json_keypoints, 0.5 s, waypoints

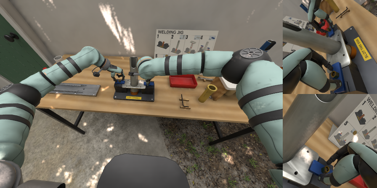R 571 2 922, 0 -1 -100, 97 -25 0, 15, tips 13 20 105, 13 58 105, 5 37 62. L 572 186 923, 0 1 -100, -37 93 1, 15, tips 13 -20 105, 13 -59 105, 6 -37 62. Base. Head 5 45. Camera 146 9 1352, 60 6 -79, 8 -100 -1
{"right": {"points": [571.6, 2.5, 1042.2, 554.2, 6.2, 922.3, 588.0, -2.5, 922.2], "thumb": [12.5, 20.0, 104.8], "index": [12.6, 58.4, 104.8], "middle": [5.3, 36.5, 61.8]}, "left": {"points": [572.0, 184.7, 1043.1, 565.3, 201.9, 923.2, 578.3, 169.3, 923.0], "thumb": [13.0, -20.0, 104.7], "index": [12.7, -59.0, 105.0], "middle": [5.7, -36.6, 62.1]}, "base": [0.0, 0.0, 0.000], "head": [0.080, 0.780]}

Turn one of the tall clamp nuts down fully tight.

{"right": {"points": [570.1, 0.4, 1042.1, 556.7, -12.0, 922.2, 582.3, 12.0, 922.0], "thumb": [12.8, 19.4, 104.2], "index": [12.4, 58.3, 104.8], "middle": [5.3, 36.6, 62.4]}, "left": {"points": [570.3, 184.3, 1043.2, 557.1, 188.0, 923.1, 584.8, 181.0, 923.3], "thumb": [13.1, -24.4, 104.7], "index": [12.7, -54.3, 105.9], "middle": [5.7, -36.7, 62.3]}, "base": [0.0, 0.4, 0.000], "head": [0.078, 0.783]}
